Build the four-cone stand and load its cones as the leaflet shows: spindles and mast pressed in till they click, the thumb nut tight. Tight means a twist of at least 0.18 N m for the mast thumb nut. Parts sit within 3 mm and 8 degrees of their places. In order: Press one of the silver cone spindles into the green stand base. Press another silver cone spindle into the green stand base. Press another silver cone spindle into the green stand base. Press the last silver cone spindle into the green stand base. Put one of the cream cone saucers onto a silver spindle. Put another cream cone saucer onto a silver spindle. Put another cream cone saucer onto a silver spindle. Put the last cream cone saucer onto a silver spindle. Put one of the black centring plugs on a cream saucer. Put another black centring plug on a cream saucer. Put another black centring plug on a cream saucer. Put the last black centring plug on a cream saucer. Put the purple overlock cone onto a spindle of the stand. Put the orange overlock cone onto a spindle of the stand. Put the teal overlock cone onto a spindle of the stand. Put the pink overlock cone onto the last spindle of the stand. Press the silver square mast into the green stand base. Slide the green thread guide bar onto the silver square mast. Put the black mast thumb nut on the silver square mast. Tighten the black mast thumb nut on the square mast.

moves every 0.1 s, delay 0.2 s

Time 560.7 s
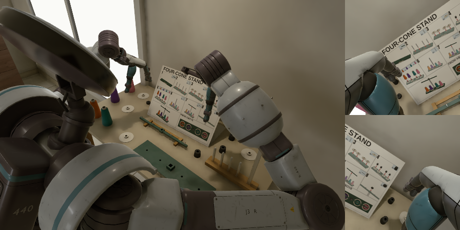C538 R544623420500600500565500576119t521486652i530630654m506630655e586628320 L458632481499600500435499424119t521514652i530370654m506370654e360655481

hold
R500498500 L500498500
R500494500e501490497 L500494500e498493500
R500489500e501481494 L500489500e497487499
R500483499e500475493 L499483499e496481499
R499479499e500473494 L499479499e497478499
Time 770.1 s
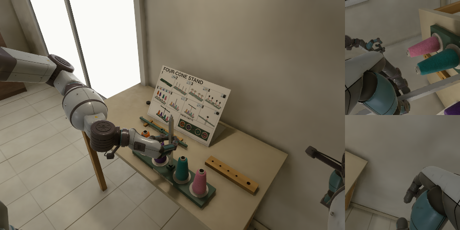C538 R613634334500600500580500561020t524530633i525587635m509554593e528564224 L497647398566530569428501569009t521458653i534429655m509429655e372608466

L500505499
L500505499
L500505500
L500505501
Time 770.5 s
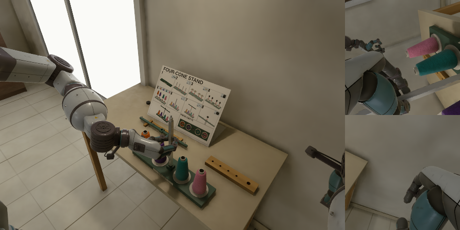C538 R613634334500600500580500561020t524530633i525587635m509554593e528564224 L497648398567530568428501570009t521458653i534429655m509429655e371609466

L500505500
L500505500
L500505500
L500505500
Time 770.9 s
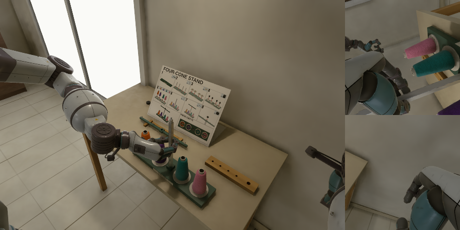C538 R613634334500600500580500561020t524530633i525587635m509554593e528564224 L497650398567530568428501570009t521458653i534429655m509429655e371610465

L500505500
L500505500
L500505500
L500505500e501499500
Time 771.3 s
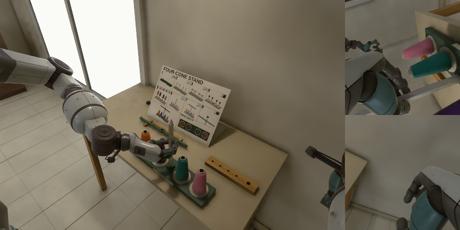C538 R613634334500600500580500561020t524530633i525587635m509554593e528564224 L497652398567530568428501570009t521458653i534429655m509429655e370611465

L500500500
hold
hold
hold
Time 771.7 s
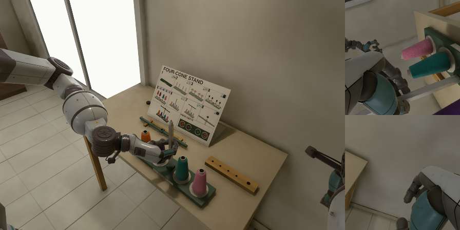C538 R613634334500600500580500561020t524530633i525587635m509554593e528564224 L497653398567530568428501570009t521458653i534429654m509429655e370610465

hold
hold
L500499500t502487497i498506498m500507497
Lt501495499i499502499m500503499
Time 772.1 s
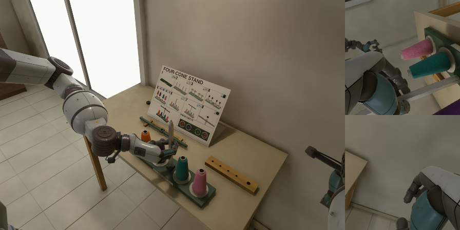C538 R613634334500600500580500561020t524530633i525587635m509554593e528564224 L497653398567530568428501570009t521458653i534429654m509429655e370610465

Lt499500500i501500500m499500500
Lt500501500i501500500m499499500
Li500499500
L499499499t500501500m500499500
R500500500 L493498494t500502500i500497500m500497500
L487496487t500506499i500493499m500492499
